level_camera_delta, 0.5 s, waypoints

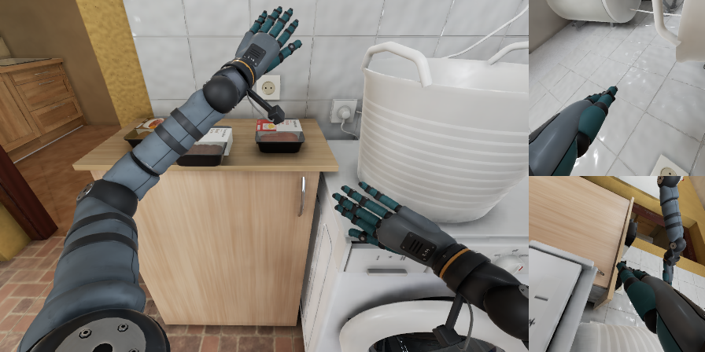R 247 326 353, 21 23 95, -94 -21 26, 28, tips 55 104 74, 26 141 100, 4 154 102, -18 145 97, -40 123 85. L 15 78 613, 13 29 95, -50 85 -19, 28, tips 56 -104 74, 26 -141 101, 4 -153 102, -17 -145 97, -39 -121 88. Camera 300, 0 55 84, 100 0 0

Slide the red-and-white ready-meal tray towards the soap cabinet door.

R500500499500500500501t500500500i500502497m500500500l500500500 L504592512428481475501t500500500i500498497m500500500r500500500l500499498
